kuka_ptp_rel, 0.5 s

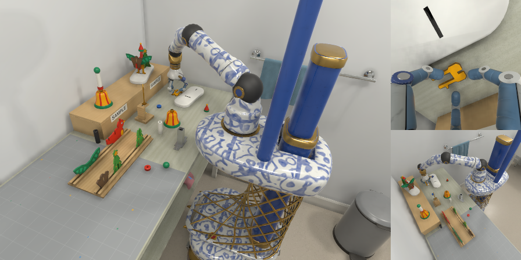R joints 26 66 -25 65 28 54 -79, 524 -373 23, 0 -1 -100, 90 43 0, 50, tips 0 -33 134, 28 17 134, -29 17 134. Torso joints 531. Base. Camera -36 857 766, 25 -75 -61, -93 -36 6

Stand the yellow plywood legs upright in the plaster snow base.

PTP_REL {A1 0.34, A2 1.60, A3 0.59, A4 -0.44, A5 0.18, A6 -1.27, A7 -0.04}
GRIP(50.1)
